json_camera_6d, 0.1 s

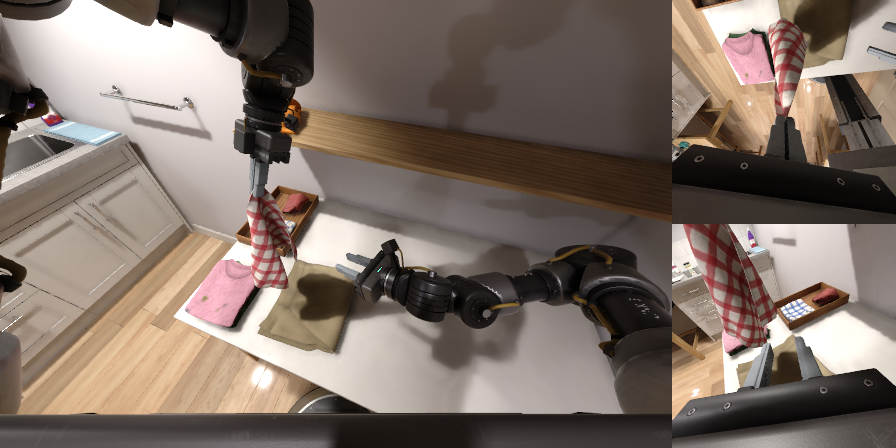R 25 98 563, -71 -17 69, 64 -57 52, 32. L -160 -69 455, -25 85 46, 75 47 -47, 2. Base. Head 0 48. Camera 1525, 0 -67 -74
{"right": {"position": [0.025, 0.098, 0.563], "rotation": [-0.299, -0.805, -0.513, 0.641, -0.567, 0.517], "gripper": 0.032}, "left": {"position": [-0.160, -0.069, 0.455], "rotation": [0.616, -0.225, 0.755, 0.747, 0.470, -0.470], "gripper": 0.002}, "base": [0.000, 0.000, 0.000], "head": [-0.001, 0.837]}

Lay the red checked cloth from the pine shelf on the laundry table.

{"right": {"position": [0.015, 0.101, 0.566], "rotation": [-0.296, -0.807, -0.511, 0.647, -0.563, 0.514], "gripper": 0.032}, "left": {"position": [-0.160, -0.070, 0.456], "rotation": [0.549, -0.266, 0.792, 0.807, 0.415, -0.420], "gripper": 0.003}, "base": [0.000, 0.000, 0.000], "head": [-0.003, 0.838]}
